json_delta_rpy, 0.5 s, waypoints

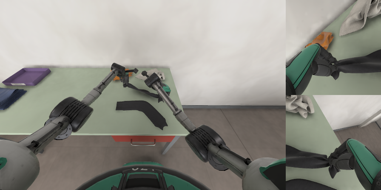R 547 -125 883, 1 1 -100, 55 -84 -1, 0, tips 14 43 125, 22 52 126, 3 51 125, -13 47 122, -28 49 109. L 687 128 879, -1 0 -100, -100 0 1, 0, tips 15 -41 125, 22 -54 127, 2 -49 124, -13 -47 122, -27 -49 109. Base. Head 0 46. Camera 100 0 1389, 66 0 -75, 0 -100 0

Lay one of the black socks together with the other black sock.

{"right": {"position": {"x": -38.1, "y": 8.8, "z": 11.2}, "thumb": {"thumb_x": 7.0, "thumb_y": 45.2, "thumb_z": -28.0}, "index": {"index_x": -4.1, "index_y": -27.1, "index_z": -14.4}, "middle": {"middle_x": 1.9, "middle_y": -12.5, "middle_z": -7.1}, "ring": {"ring_x": 0.0, "ring_y": 0.7, "ring_z": 0.0}, "little": {"little_x": 0.2, "little_y": 0.7, "little_z": 0.0}}, "left": {"position": {"x": -41.4, "y": 7.8, "z": 11.1}, "thumb": {"thumb_x": 7.1, "thumb_y": -43.8, "thumb_z": -26.8}, "index": {"index_x": -4.0, "index_y": 28.9, "index_z": -14.9}, "middle": {"middle_x": 2.9, "middle_y": 8.8, "middle_z": -6.5}, "little": {"little_x": 0.1, "little_y": -0.8, "little_z": 0.0}}, "base": {"forward": 0.2, "left": -0.2, "turn_left": 0.0}, "head": {"pan": 0.8, "tilt": 0.0}}
